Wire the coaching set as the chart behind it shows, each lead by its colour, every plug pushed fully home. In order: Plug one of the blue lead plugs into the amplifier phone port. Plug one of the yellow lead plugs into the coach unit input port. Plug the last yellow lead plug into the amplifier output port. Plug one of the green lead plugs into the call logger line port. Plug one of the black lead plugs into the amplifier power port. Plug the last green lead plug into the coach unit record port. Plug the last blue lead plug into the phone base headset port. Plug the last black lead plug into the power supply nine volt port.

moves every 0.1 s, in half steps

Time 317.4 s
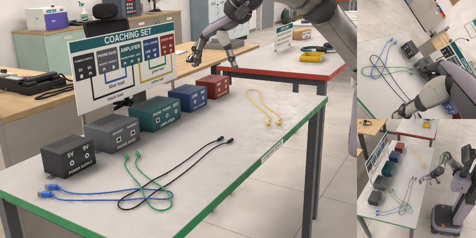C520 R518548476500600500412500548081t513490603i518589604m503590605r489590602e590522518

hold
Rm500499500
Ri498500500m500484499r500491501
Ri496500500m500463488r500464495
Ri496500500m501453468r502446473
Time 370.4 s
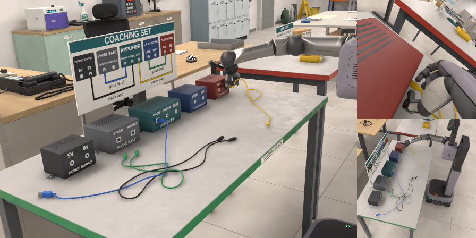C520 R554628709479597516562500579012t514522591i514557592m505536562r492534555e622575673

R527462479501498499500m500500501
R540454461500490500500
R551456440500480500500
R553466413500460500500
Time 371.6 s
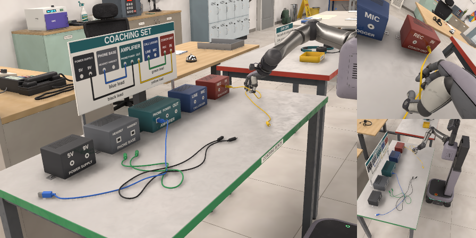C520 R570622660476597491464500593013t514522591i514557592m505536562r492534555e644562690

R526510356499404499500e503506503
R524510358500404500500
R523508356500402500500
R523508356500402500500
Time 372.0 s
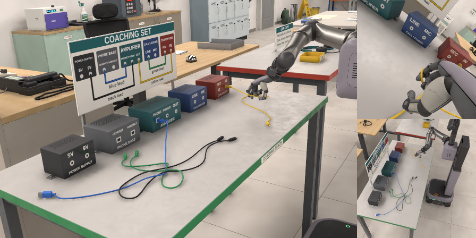C520 R574624637484597480421500561014t514522591i514560592m505536562r492534555e644562690

R523508353500402500500
R523508362500408500500e469506482
R520508379500418500500e465504475
R515506406499436501500e472506482
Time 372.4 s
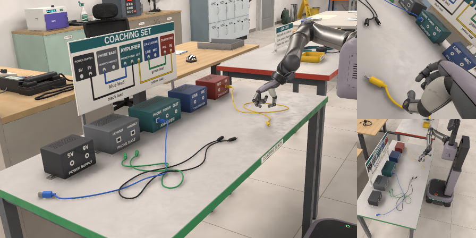C520 R578625615496597475401500514012t514522591i514557592m505536562r492534555e638562687

R510504432499454501500
R507502461497474500500
R503502480499488499500
hold
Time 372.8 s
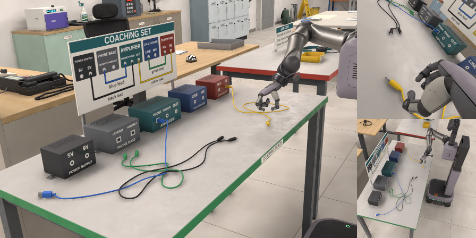C520 R579626608500597474400500499012t514522591i514557592m505536562r492534555e636562685

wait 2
R500498500
R500500500
R499504496
R499512490
R498524483
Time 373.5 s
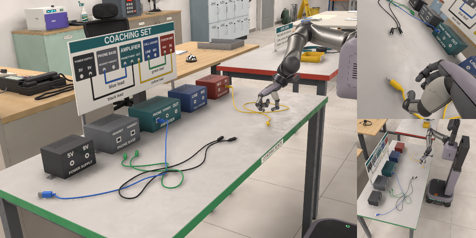C520 R579626608500597474400500499012t514522591i514557592m505536562r492534555e635563685

R496536476
R496544473
R498548474500502500500
R498542480
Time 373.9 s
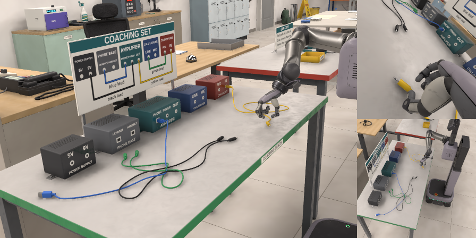C520 R579633604500597474400500499012t514522591i514557592m505536562r492534555e631567682

R499534487
R500522494
R500514497
hold
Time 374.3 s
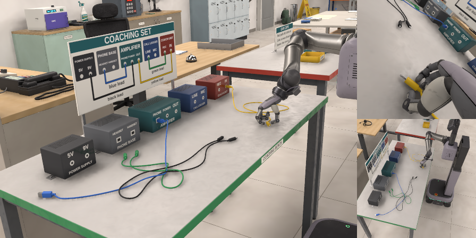C520 R578638603500597474400500499012t514522591i514557592m505536562r492534555e629570681

hold
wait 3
R501502499t501505500i501495500
hold
Ri501495500
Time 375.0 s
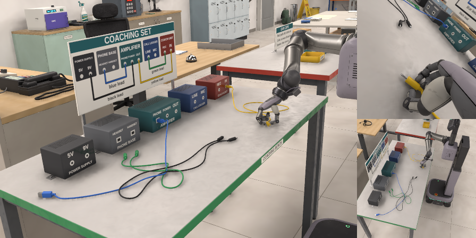C520 R578638602500597474400500499008t515525590i515553592m505536562r492534555e629571681

R499502499i500495500
Ri500495500
R499502499t499502500i500495500
Rt499501500i500497500
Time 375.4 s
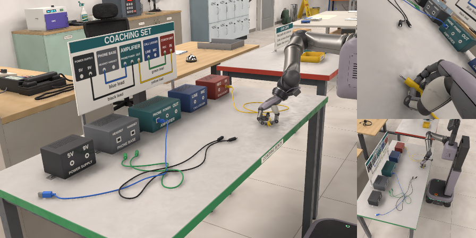C520 R578638602500597474400500499003t515526590i515549592m505536562r492534555e629571681

Rt501510495i502490494m500500499r500500499
Rt503522486i505480484m500500497r500500497
Rt505528478i507476475
Rt504524483i506479481m500500497
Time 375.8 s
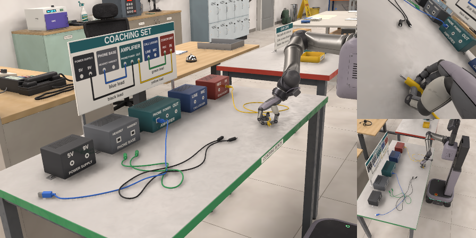C520 R578638603500597474400500500000t515529589i516546590m505536560r492534553e629571680

Rt503522487i505480486m500500497r500500498
Rt502517491i504483490r500500498
Rt502513493i503486492m500500497r500500498
R500502500t502516491i503483489r500500498
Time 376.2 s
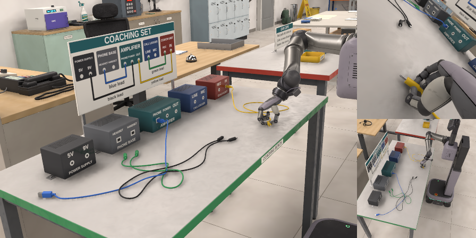C520 R578638602500597474400500499000t515529589i516547591m506536557r492534551e629571681

Rt503519488i505481486m500500497r500500498
Rt502517491i503483489r500501498
Rt503520488i504481486m500500498r500501498
Rt504522485i505479483m500501498
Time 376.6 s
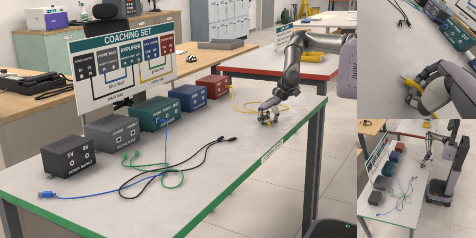C520 R578638603500597474400500499000t515529589i516547591m506536554r492535548e629571681

Rt504525482i505477480r500501499
Rt505527480i506475477m500501499r500501499
Rm499497501
hold
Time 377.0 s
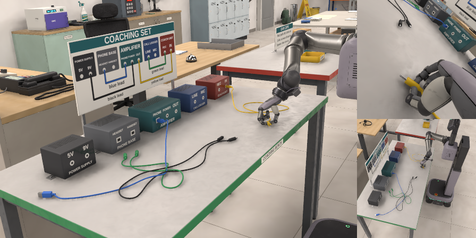C520 R578638603500597474400500499000t515530589i516547591m505536553r492536547e629571681

Rm499497501
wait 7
R499496499
R497486500e504498504
R487466504
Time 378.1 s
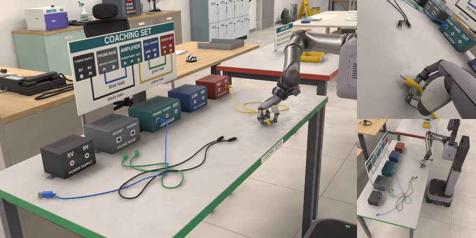C520 R578637603500597474400500500000t515530589i516547591m504534554r492536547e629571681

R477446511500504500500
R475434532501514501500
R483436560500528500500
R506450596500546500500
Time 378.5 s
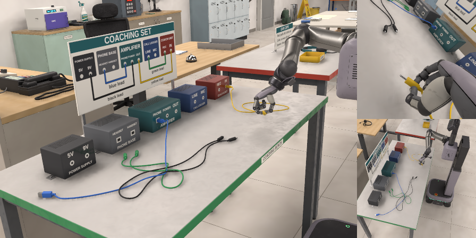C520 R575628609498597474400500509000t515530589i516547591m504534554r492536547e632565682

R528468625500560500500e579486557
R548482645500570500500e598498564
R557490655500576500500e608506563
R562494660500580500500
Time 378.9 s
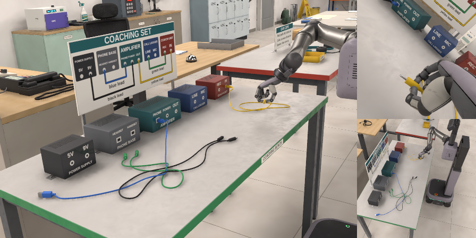C520 R581624633488596476411500546000t515530589i516547591m504534554r492536547e646563692

R562496660501580501500
R563496661503582500500
R564496660501582499500e608512526
R564496660501582499500e608514521
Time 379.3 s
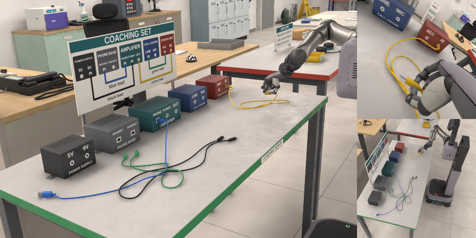C520 R591624659478596484441500581000t515530589i516547591m504534554r492536547e665564699

R562496660501580499500e603518515
R562496660501580499500
R562496660501580499500
R562496660501582499500
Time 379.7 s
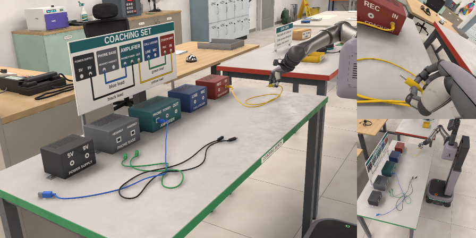C520 R601623686474596495482500598000t515530589i516547591m504534554r492536547e681566700

R560494661501582499500
R562494660501582499500
R560494658501580499500
R558494650500576500500e517508498
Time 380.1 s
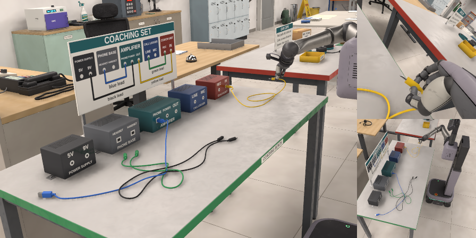C520 R611622713475597507528500596000t515530589i516547591m504534554r492536547e689567700

R551494637500568500500e506510500
R542496607500554500500
R529496577501540499500
R517498541
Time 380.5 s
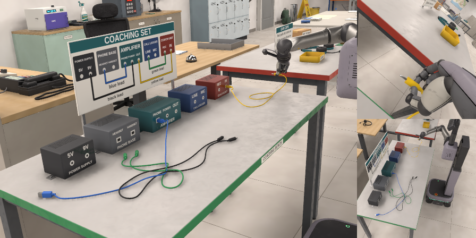C520 R618622731479597513555501584000t515530589i516547591m504534554r492536547e689568700

R507498519
R501498504503504500500
R500498500
hold
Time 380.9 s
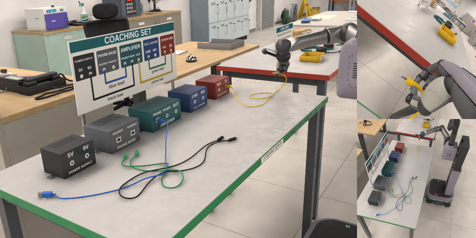C520 R619622732479597515558500582000t515530589i516547591m504534554r492536547e689568700

hold
B500502500
B501506500
B502513500
B503520500
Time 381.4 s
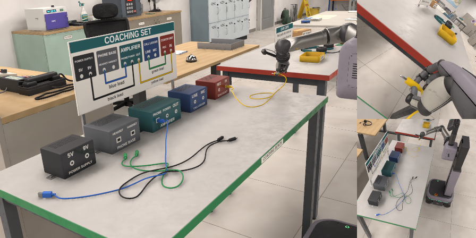C520 R617622731479597515557500582000t515530589i516547591m504534554r492536547e687568698

B504528500
B505534500
B506540499
B507545499
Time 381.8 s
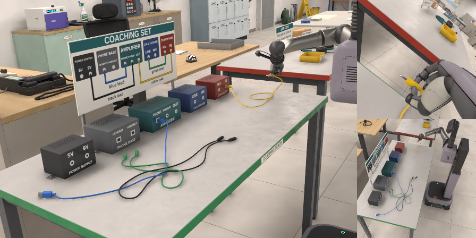C520 R607622720479597515557500582000t515530589i516547591m504534554r492536547e677568688

B508551500
B508556500
B509560500
B510563499
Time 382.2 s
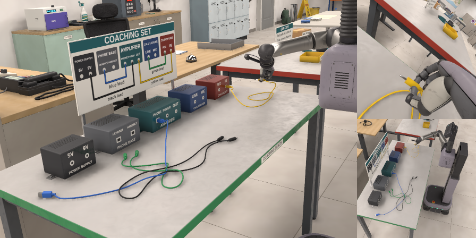C520 R591622702479597515558499582000t515530589i516547591m504534554r492536547e661568670

B510566499
B510569499
B511571500
B511572500
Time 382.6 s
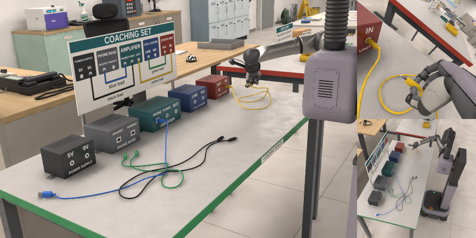C520 R571622681479597515558499582000t515530589i516547591m504534554r492536547e641568648

B511572500
B511572499
B511571499
B510569499
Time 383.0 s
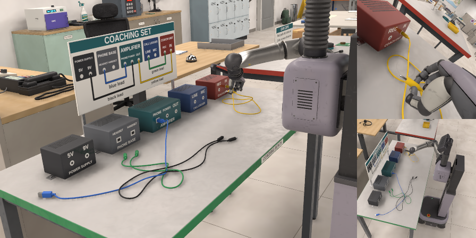C520 R549622658479597515558499582000t515530589i516547591m504534554r492536547e619568625

B510566500
B509563500
B509560500
B509555499
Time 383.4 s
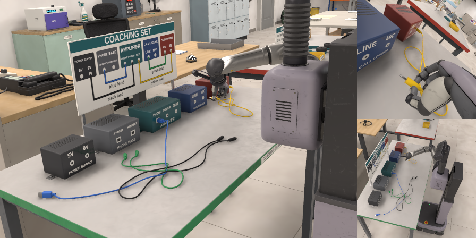C520 R530622638479597515558499581000t515530589i516547591m504534554r492536547e600568605

B508550499
B507545500
B506540500
B505534500
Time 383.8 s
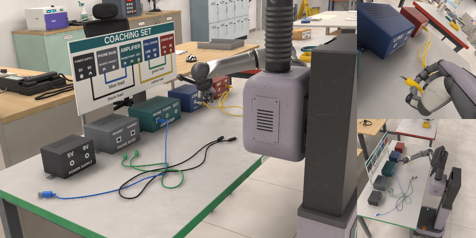C520 R518622624479597516558499581000t515530589i516547591m504534554r492536547e586568590

B504527500
B503520500
B502513500
B501507500
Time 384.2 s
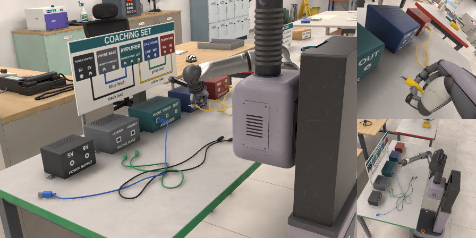C520 R510622616479597516558499581000t515530589i516547591m504534554r492536547e580568583

hold
hold
hold
hold
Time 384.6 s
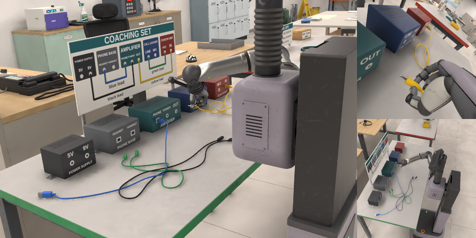C520 R510622616479597515558500581000t515530589i516547591m504534554r492536547e579568583

hold
R493504501
R483512505500502500500
R467522515500504500500
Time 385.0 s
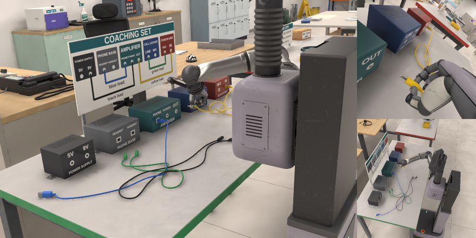C520 R509623616479597516558500581000t515530589i516547591m504534554r492536547e578568583

R453530520500504500500
R449532524500504500500
R449528524500504500500
R459520520
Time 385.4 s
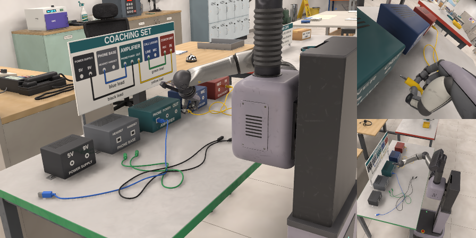C520 R501628620480597516560500580000t515530589i516547591m504534554r492536547e568569584

R470510515
R481502509
R489498505
hold
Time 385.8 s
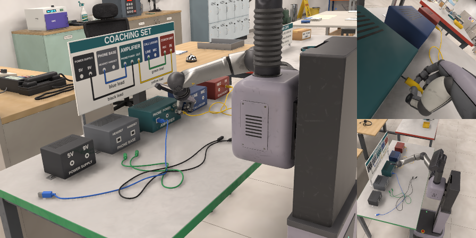C520 R497629623480597516561500579000t515530589i516547591m504534554r492536547e563569583

R496498498
hold
hold
R499498499
